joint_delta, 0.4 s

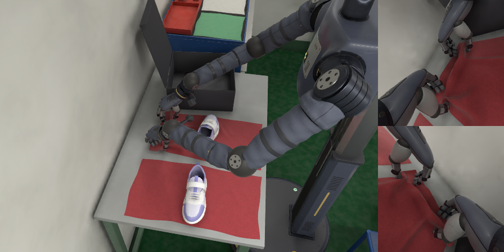R joints 40 16 -61 61 29 -39 22, 616 -68 15, 2 1 -100, 91 41 2, 31, tips 14 21 124, 21 68 126, 4 66 125, -13 65 121, -28 67 109. L joints 37 16 -52 60 43 -40 -7, 610 80 15, 1 -1 -100, -81 59 -1, 31, tips 14 -20 124, 21 -65 126, 4 -65 125, -13 -65 122, -28 -90 109. Torso joints 841. Base. Camera 302 880 1055, 15 -66 -74, -97 -23 0

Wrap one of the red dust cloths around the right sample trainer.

R492502502509485502510485t501508500i500492500m500492500r500492500l500491500 L492500501505492509504486t501494501i500509500m500508500r500508500l500500500 B500500500
